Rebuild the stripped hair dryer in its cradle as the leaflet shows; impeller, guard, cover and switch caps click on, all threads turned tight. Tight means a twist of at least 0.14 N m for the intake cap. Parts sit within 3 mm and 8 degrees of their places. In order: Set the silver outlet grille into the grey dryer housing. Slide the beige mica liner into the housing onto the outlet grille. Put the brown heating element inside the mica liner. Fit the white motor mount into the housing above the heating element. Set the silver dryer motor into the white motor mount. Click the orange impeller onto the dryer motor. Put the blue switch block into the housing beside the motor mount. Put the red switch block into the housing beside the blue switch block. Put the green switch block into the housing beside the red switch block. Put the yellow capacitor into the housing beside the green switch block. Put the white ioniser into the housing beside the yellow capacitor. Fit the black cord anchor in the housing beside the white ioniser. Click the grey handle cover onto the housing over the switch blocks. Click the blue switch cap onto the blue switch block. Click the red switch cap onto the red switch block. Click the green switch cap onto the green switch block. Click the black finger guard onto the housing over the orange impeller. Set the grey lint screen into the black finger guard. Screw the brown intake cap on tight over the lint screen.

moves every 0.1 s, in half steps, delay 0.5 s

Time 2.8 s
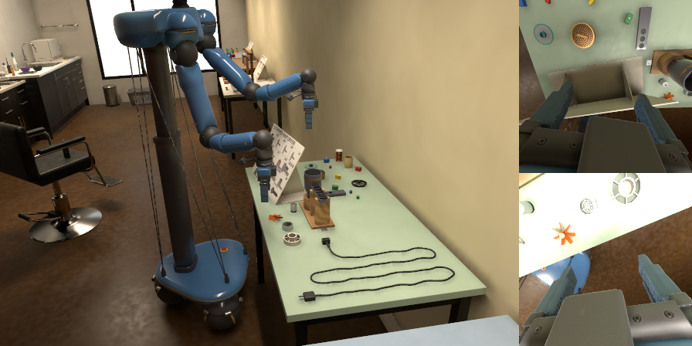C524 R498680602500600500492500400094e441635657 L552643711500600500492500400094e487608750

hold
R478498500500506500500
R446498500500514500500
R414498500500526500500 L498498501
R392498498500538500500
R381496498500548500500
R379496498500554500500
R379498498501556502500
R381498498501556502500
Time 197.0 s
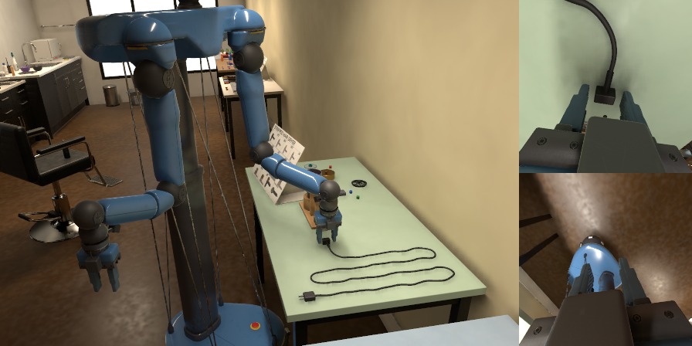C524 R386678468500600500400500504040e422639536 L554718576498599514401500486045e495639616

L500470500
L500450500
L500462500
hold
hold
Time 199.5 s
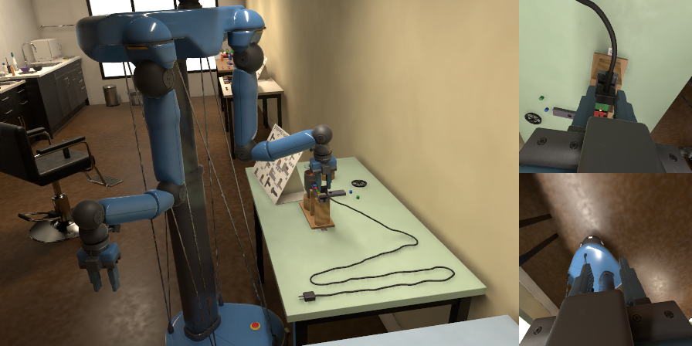C524 R386678468500600500400500504040e422639536 L556677605505599512401507486029e480639624

L503528499502498510500
L500522500
L500518500
L498516499
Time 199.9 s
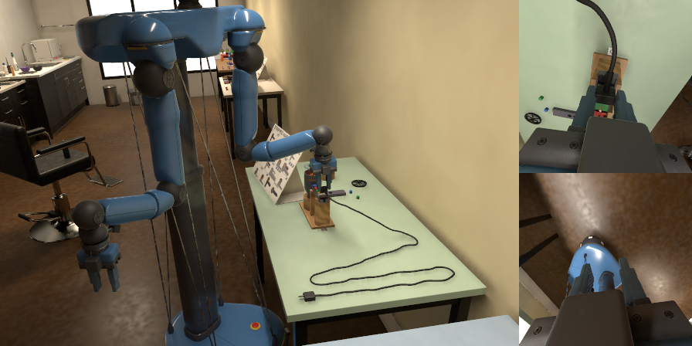C524 R386678468500600500400500504040e422639536 L556678605503599513401504486029e481639624

L498518499
L500518500
L500512500
hold
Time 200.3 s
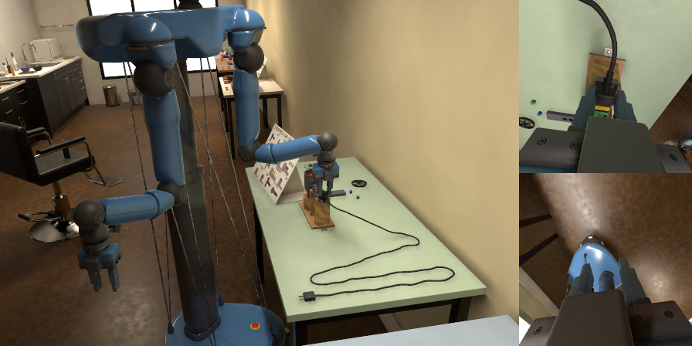C524 R386678467500600500400500504040e422639536 L556683605498599514401500486029e483639623

hold
L500500500500500500510
L500500500500500500509
hold
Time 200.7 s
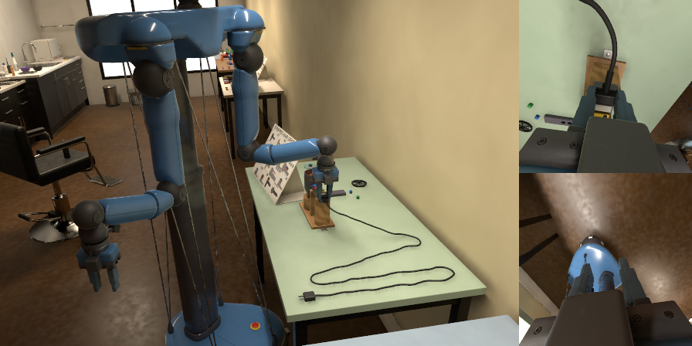C524 R386678468500600500400500504040e422639536 L556687605498599514401500486029e482639623

hold
hold
hold
hold
hold
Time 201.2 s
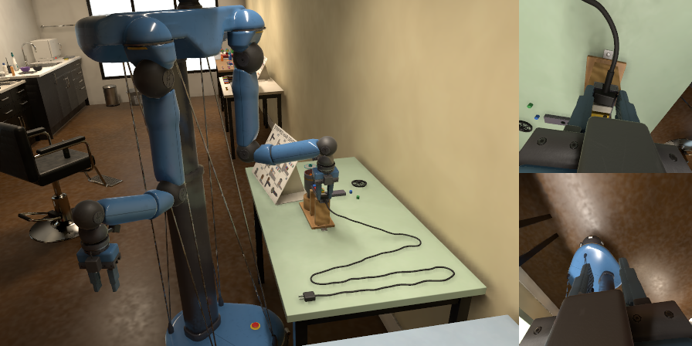C524 R386678468500600500400500504040e422639536 L556687605498599514401500486039e482639624

L502474501
L506448507500498496520
L521448528500488489500
L536460554499476487500
L547478580500462489500
L551496597502452494500
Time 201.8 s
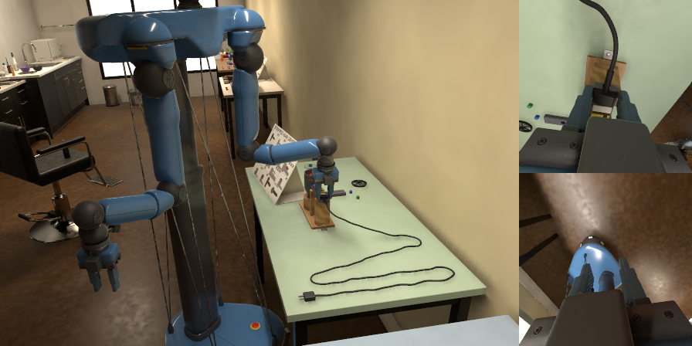C524 R386678468500600500400500504040e422639536 L556685605498599514401500486038e483639623

L548514604503444499500
L540526607503440503500
L532536606502436505500
L526546604502432505500
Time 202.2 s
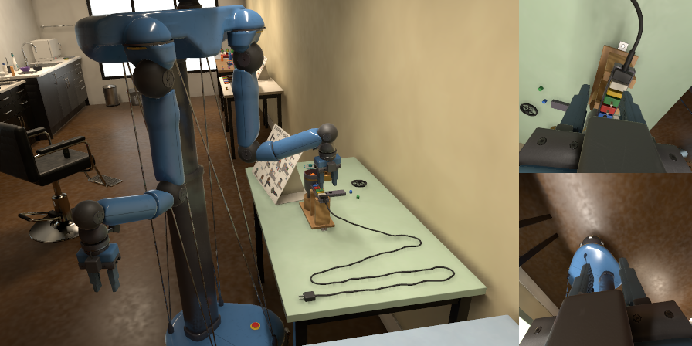C524 R386679467500600500400500504040e422639536 L563676616504599514406508468058e485639622

L521552600500432506500
L517558596499434508500
L511564593499436508500
L508570590499440508500
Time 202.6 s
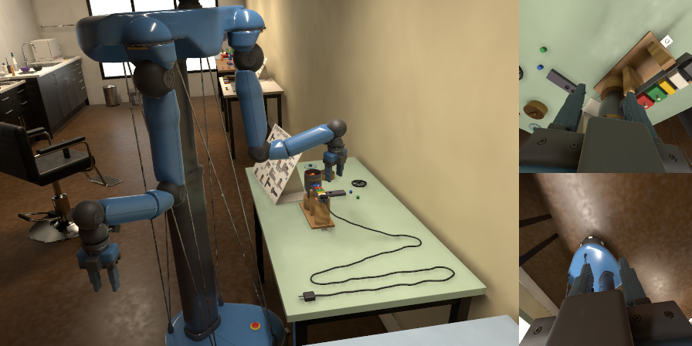C524 R386678468500600500400500504040e422639536 L572681639496599515429507430058e497639623

L506576585499444508500
L504580575499452508500
L501576555497464507500
L499562534498476506500
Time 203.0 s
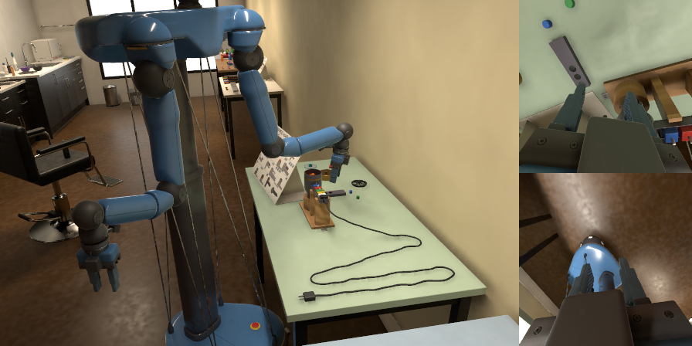C524 R386678468500600500400500504040e422639536 L576692658485598509466504406058e507637627

L498536514498488504500
L498510504500496500500
hold
L499500497
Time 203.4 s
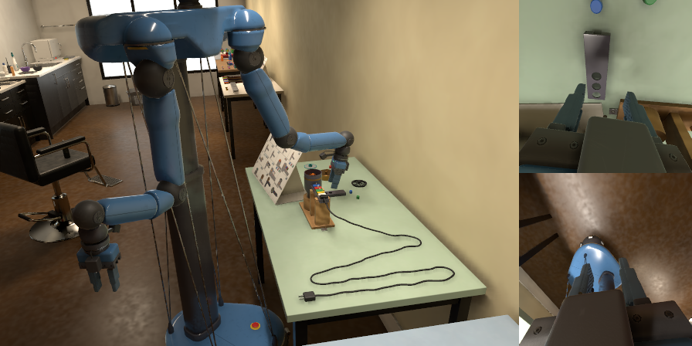C524 R386678468500600500400500504040e422639536 L577709676476597500505501400058e521632639

hold
hold
L502510501
L504520502
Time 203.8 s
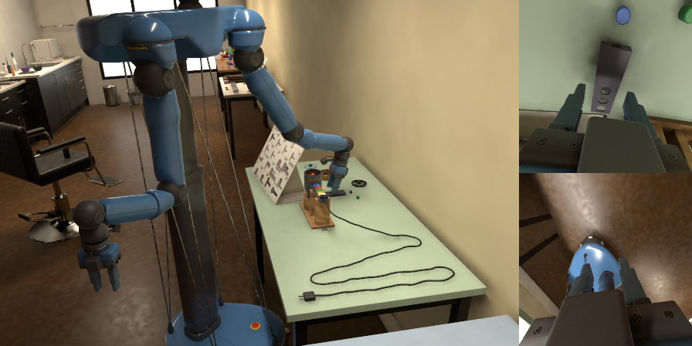C524 R386678468500600500400500504040e422639536 L576715679474597496513500401058e528627645

L502524501
L501520498
L501510498
L500502500
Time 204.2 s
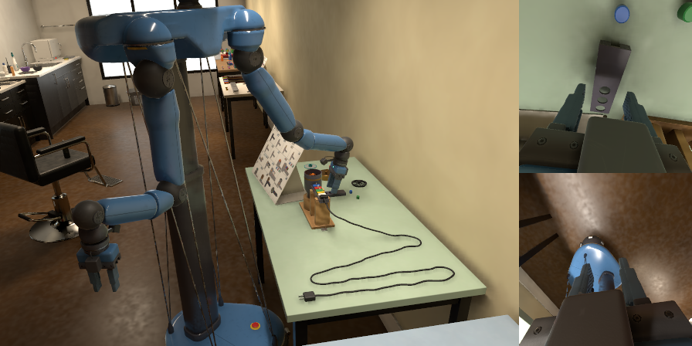C524 R386678468500600500400500504040e422639536 L576716679475597497513500401058e528627645

hold
L500500500500500500460
L500500500500500500460
L500500500500500500460
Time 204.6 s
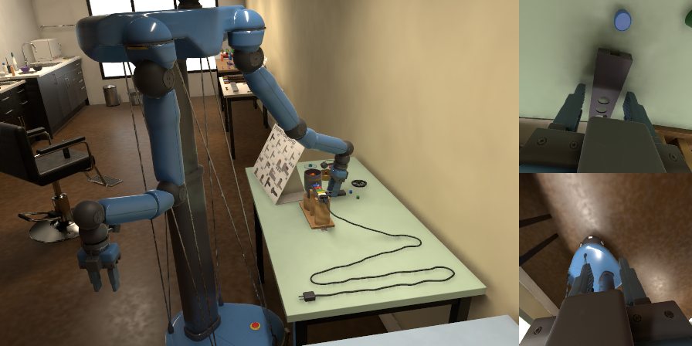C524 R386678468500600500400500504040e422639536 L577721679474597496513500401058e532624647

L500500500500500500460
L500500500500500500460
hold
L500494500
L500470500
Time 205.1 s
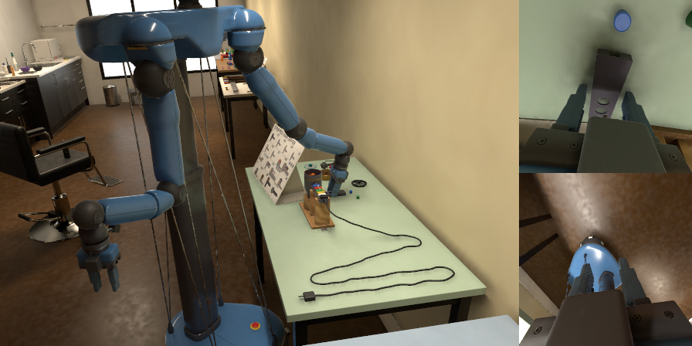C524 R386678468500600500400500504040e422639536 L577721679474597497513500401047e532624647

L500450500
L498462499
hold
hold
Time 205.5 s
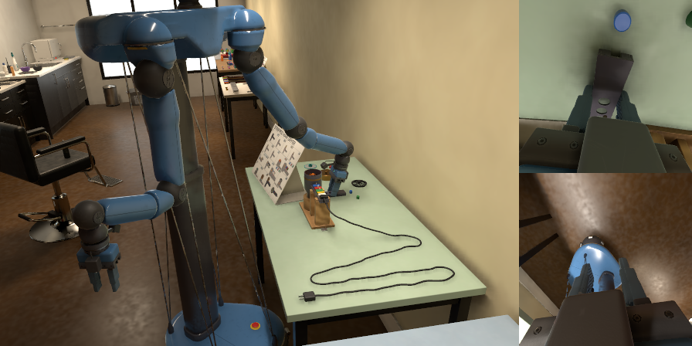C524 R386678468500600500400500504040e422639536 L577720679474597497513500401037e531624647

hold
hold
hold
L507488477501506498500
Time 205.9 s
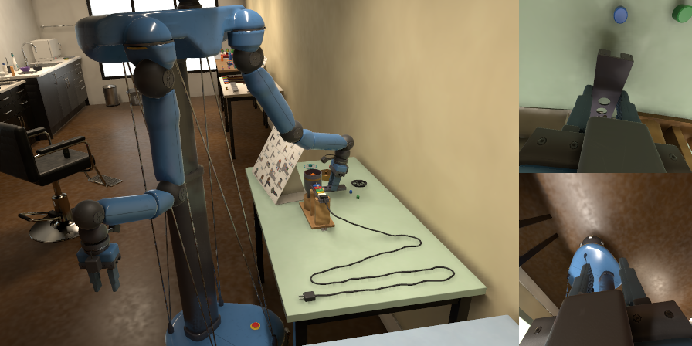C524 R386679467500600500400500504040e422639536 L577713679475597497513500401037e527627644

L517478449502510496500
L522478416504516495500
L526480394503524493500
L524482384501528492500
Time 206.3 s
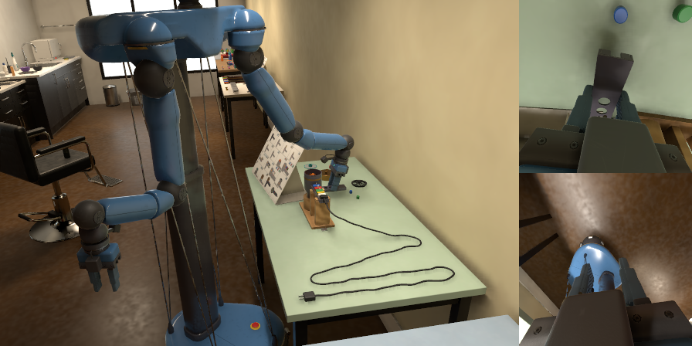C524 R386678468500600500400500504040e422639536 L577713679474597497513500401037e527627644

L521482381500530494500
L515482381500532496500
L512482382500536496500
L508482382499538497500
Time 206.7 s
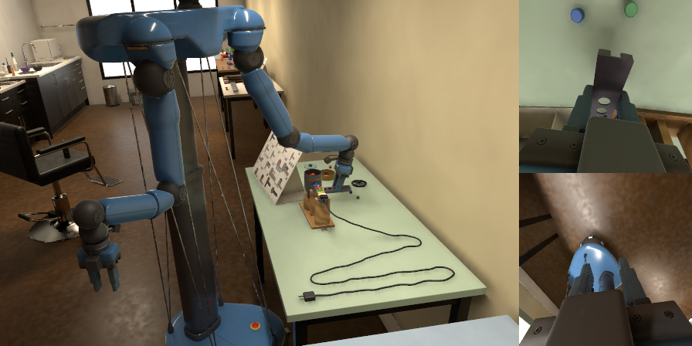C524 R386678468500600500400500504040e422639536 L582709662478598502500502400037e522632634

L504482380498540499500
L500480379500540500500
L498478380500542500500
L495478381500544500500
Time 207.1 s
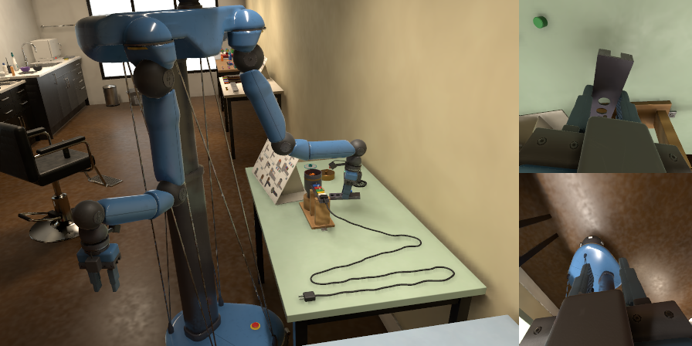C524 R386678468500600500400500504040e422639536 L586704636484598508475504403037e516635624

L493478380500542500500
L489478381499542502500
L487478380499542502500
L484478381501542503500
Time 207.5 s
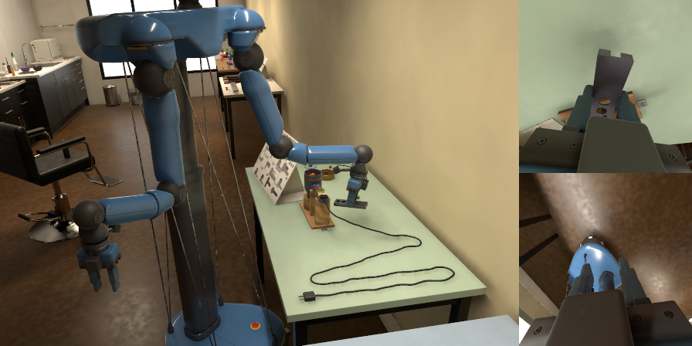C524 R386678468500600500400500504040e422639536 L586701613487598513450505413037e515635618

L482476382501542503500
L480476381500540504500
L479476383502538505500
L476476384503536503500
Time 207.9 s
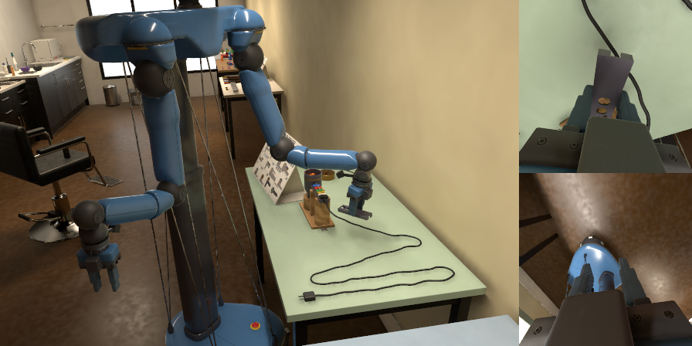C524 R386678468500600500400500504040e422639536 L583695583492598517422505437037e516634608

L475476383501534503500
L472476385503530503500
L471476386502526505500
L471476393502522505500
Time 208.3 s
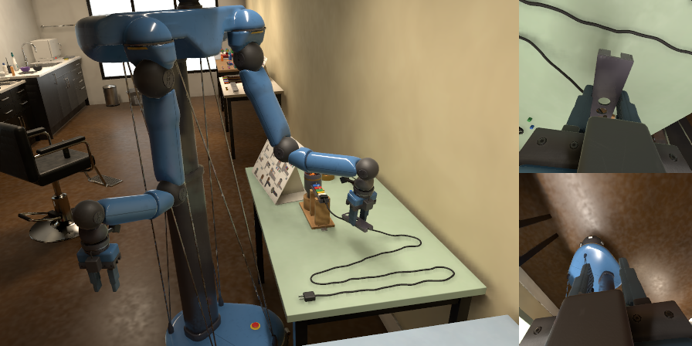C524 R386678468500600500400500504040e422639536 L579690557496598521407503464037e520629595

L474480405503518503500
L484488446502510501500
L493494484
hold
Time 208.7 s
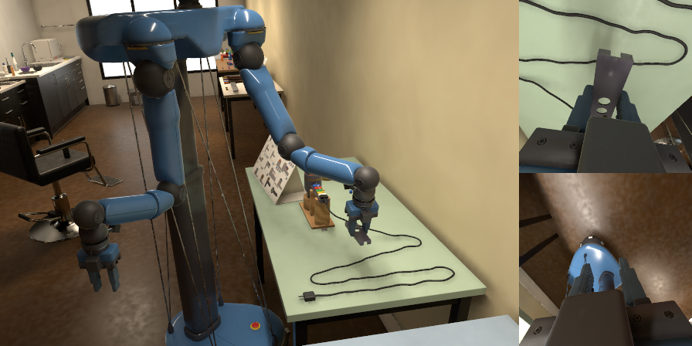C524 R386678468500600500400500504040e422639536 L573685531498597525401501487037e523620578

hold
hold
hold
L501500498 B499502501
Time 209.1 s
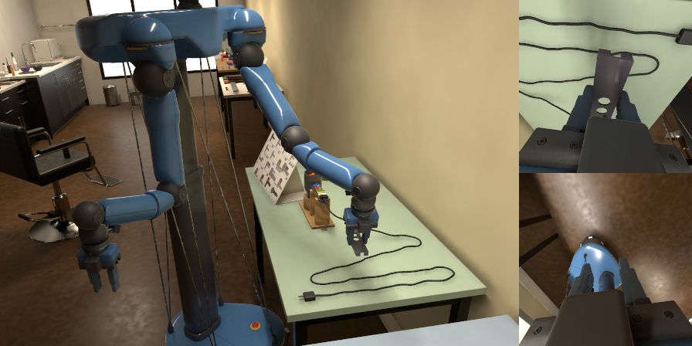C524 R386679467500600501400500504040e422640536 L569682518499596527400500496037e525611567

B496506504
B492513508
B489520511
B485526515
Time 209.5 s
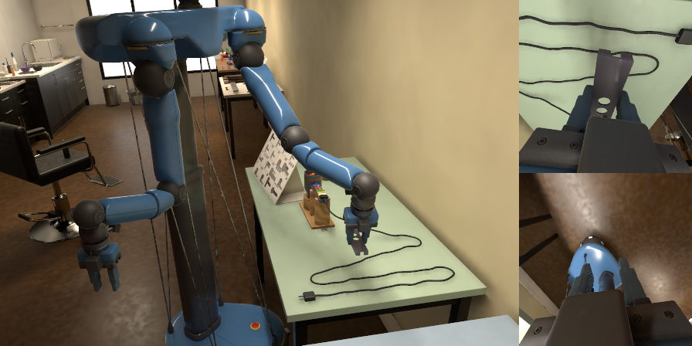C524 R386678468500600500400500504040e422639536 L569682518499597526400500496037e525611567

B481532519
B478537521
B476540523
B474542525
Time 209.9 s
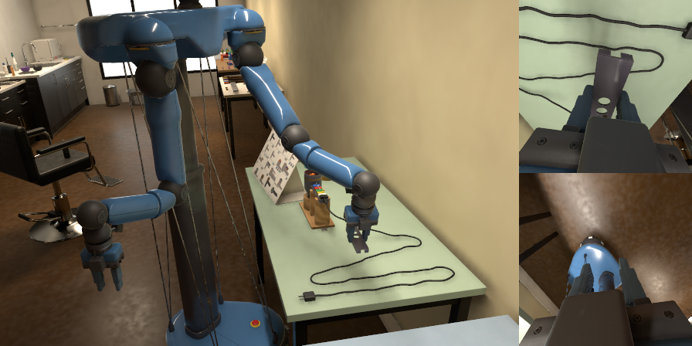C524 R389679471500600501400500502040e424639542 L571682526499596527400500493037e526611575

B473544526
B473545527
B473544527
B474543526
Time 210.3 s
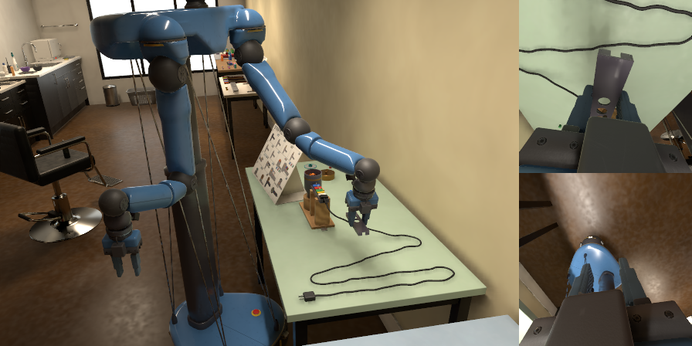C524 R400678488500600501400500495040e429639559 L577682554497596526401500487037e529611599

B476541524
B478538522
B480533519
B483528517
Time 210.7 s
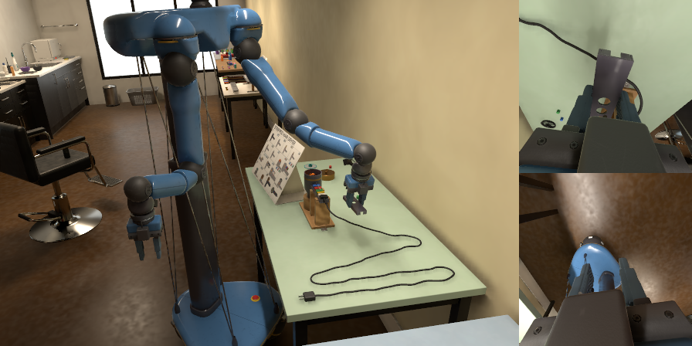C524 R410678508500600500401500487040e434639582 L582682589495597526402500479037e530611630

B487522513
B491515509
B495509505
hold
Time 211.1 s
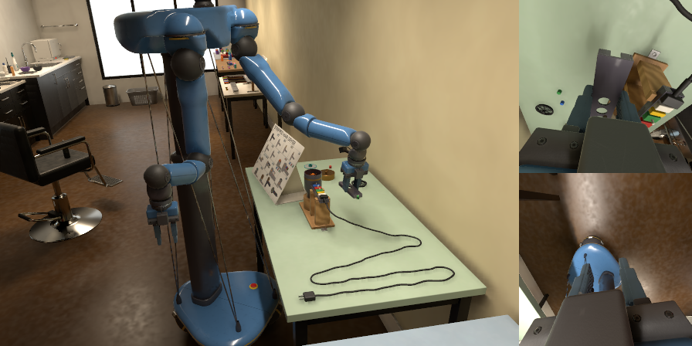C524 R417678525500600500402500481040e436639597 L584682615493597525404500473037e530611650

hold
hold
hold
hold
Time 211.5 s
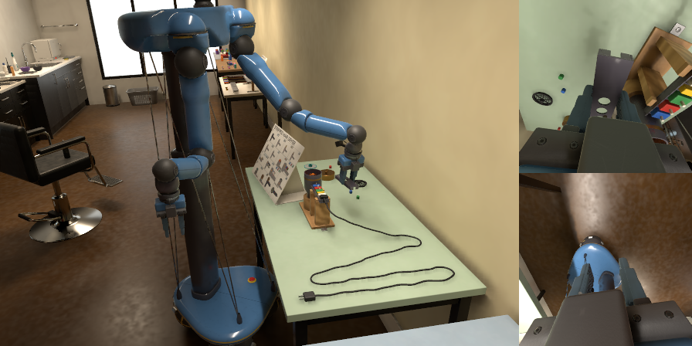C524 R421678534500600500403500477040e437639609 L584682631492597525405500469037e528611667

hold
L479494491500504500500
L457490477500508500500
L437486467500514500500
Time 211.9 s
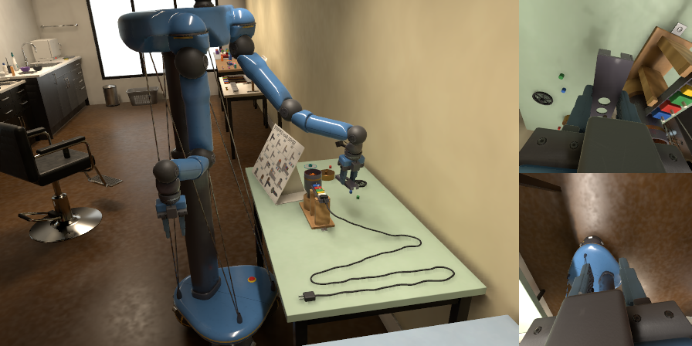C524 R421679533500600501403500477040e437639609 L584682630492596525405500469037e528611667

L427480461500520500500
L432482467502518501500
L446488478502510501500
L472494491499504502500
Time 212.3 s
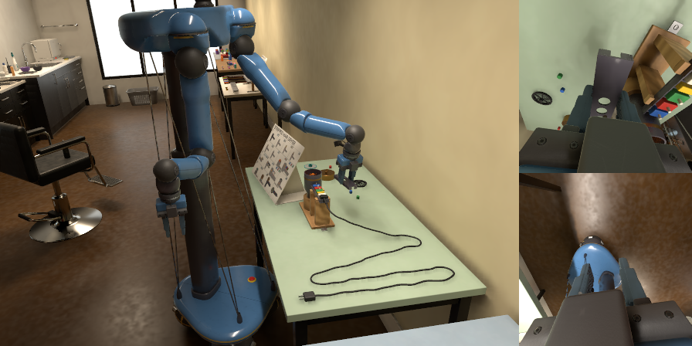C524 R421678534500600500403500477040e437639609 L580681629493597525404500472037e525614667

L493498499499502502500
L502500501
hold
hold
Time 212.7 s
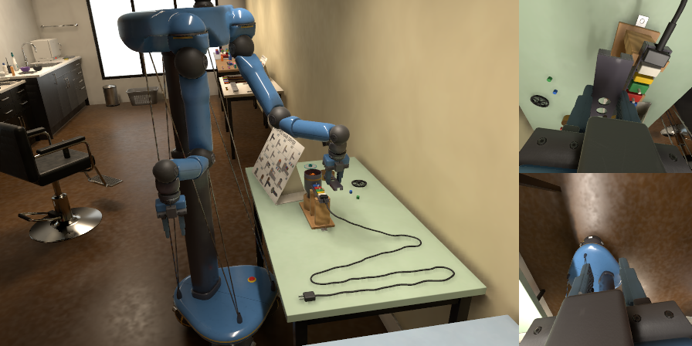C524 R421679534500600500403500477040e437639609 L565678621496596526401501484037e515620666

hold
L497498500
L498498499
hold
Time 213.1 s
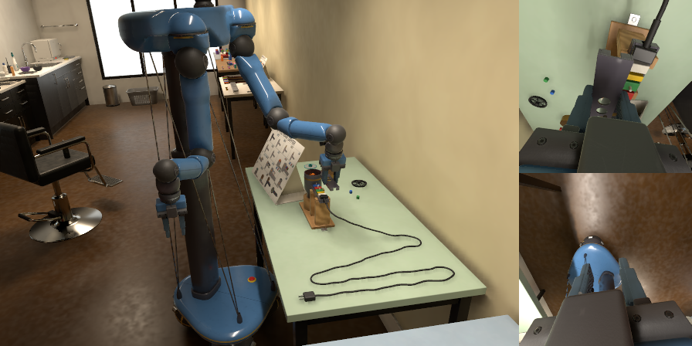C524 R421678534500600500403500477040e437639609 L564677621496597526401500485037e515620667

L500500500
hold
hold
L472500496
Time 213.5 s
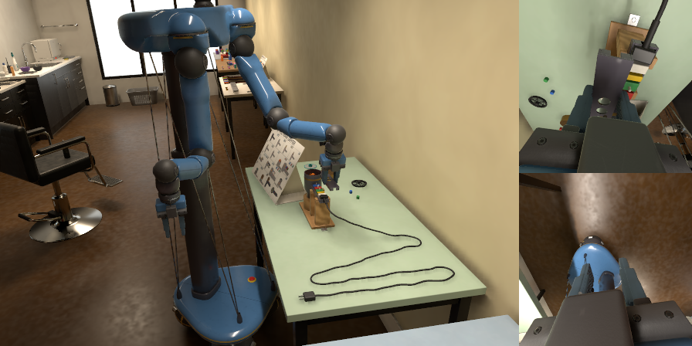C524 R421678534500600500403500477040e437639609 L564677621496597526401500485037e514620667

L448502492
L453508492
L471514495500502500500
L487516497
L496518499
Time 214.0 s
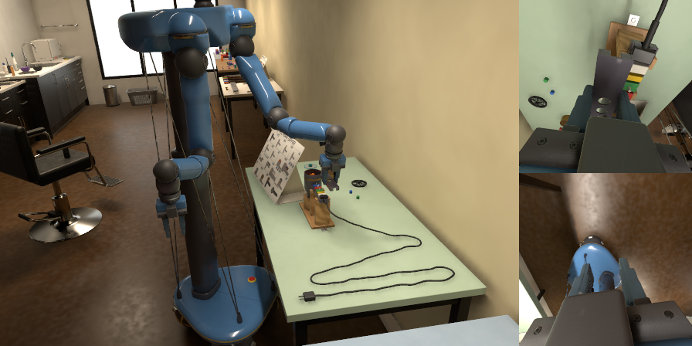C524 R421678534500600500403500477040e437639609 L563677621496597526401500485037e513621667

L500518500
L502516501
L500516500
L499518502
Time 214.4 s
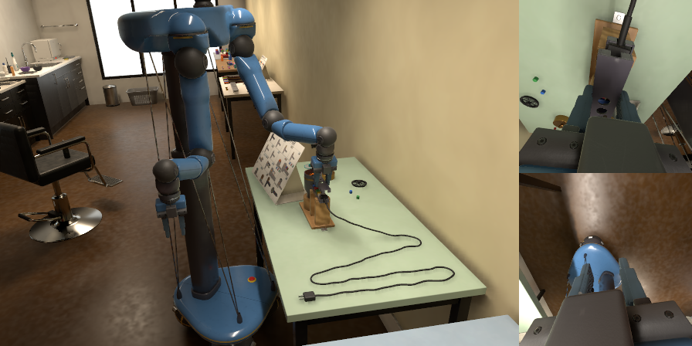C524 R421678534500600500403500477040e437639609 L554680619497597526401500486037e509624668

hold
L502502501
hold
hold
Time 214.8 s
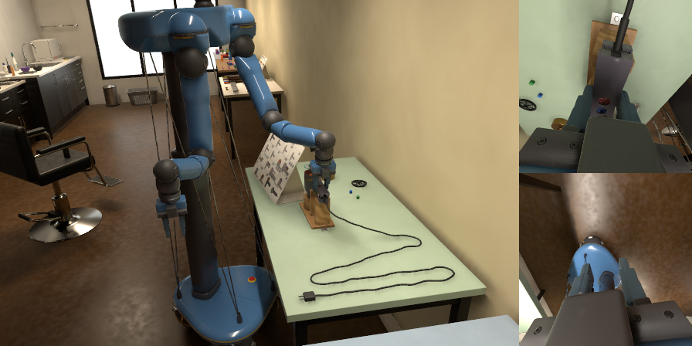C524 R421678534500600500403500477040e437639609 L555683619496597525401500486037e509624668

L502508501
L502514501
L502520501
L502524501
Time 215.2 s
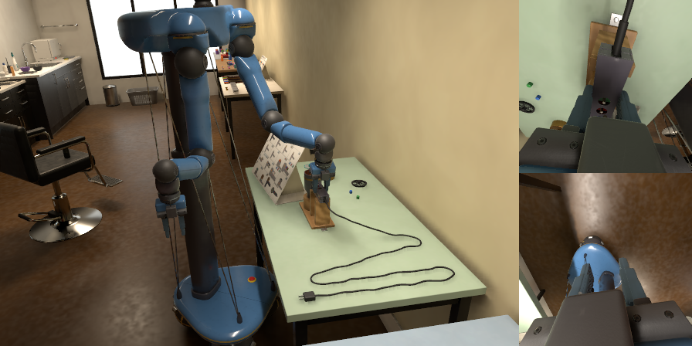C524 R421678534500600500403500477040e437639609 L554685619496597526401500486037e509624668

L502526501
hold
hold
L503516502
L503510502
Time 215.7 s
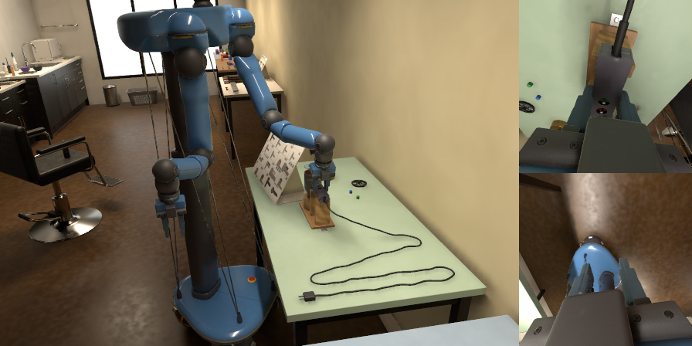C524 R420678534500600500403500477040e437639609 L554685619497597526401500486037e509623667

L502502501
L502496501
L503494500
hold
L503494500
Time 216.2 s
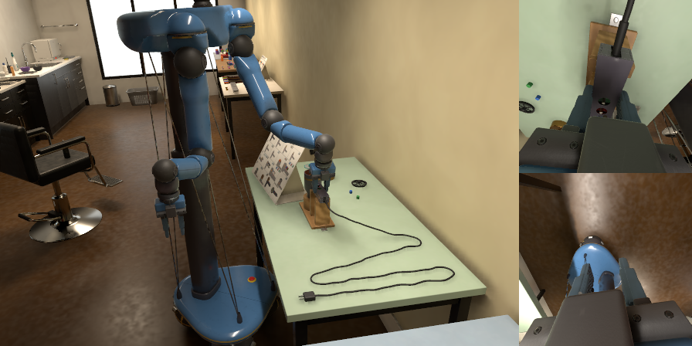C524 R420679534500600500403500477040e437639609 L554686619496597526401500486037e509623667

hold
hold
L503498500
L503500500503500500511
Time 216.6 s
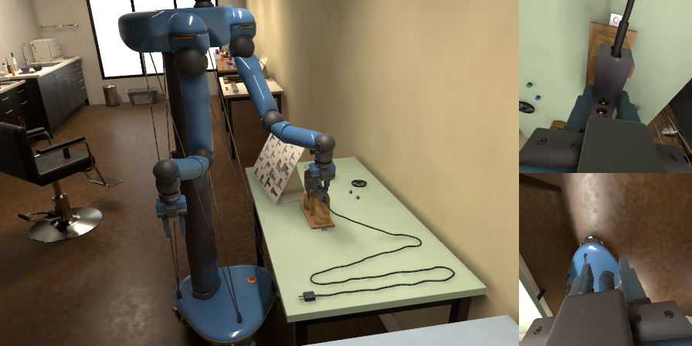C524 R421678534500600500403500477040e437640609 L554686619496597526401500486037e509624668

hold
hold
hold
hold
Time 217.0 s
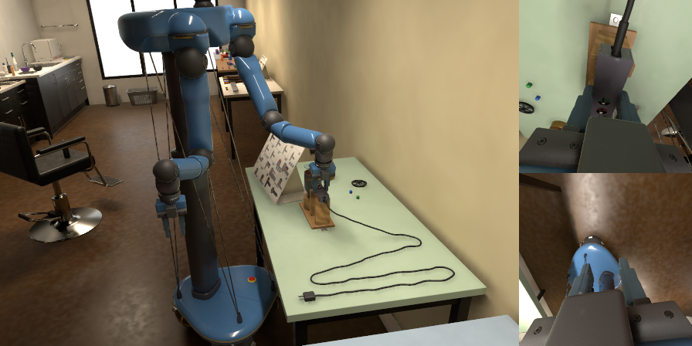C524 R421678534500600500403500477040e437640609 L554685619496597525401500486037e509624668

hold
hold
E492499
E469496
